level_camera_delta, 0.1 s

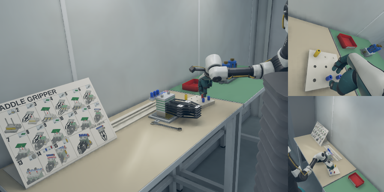R 297 470 1330, 0 100 3, -8 -3 100, 27, tips 15 26 124, 24 67 125, 6 68 125, -10 40 66, -21 39 60. Base. Camera 1394, -2 33 94, 100 7 0

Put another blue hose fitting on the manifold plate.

R501508500500500500501t500499500i500501500m500500500r500500500l500500500 B500500500
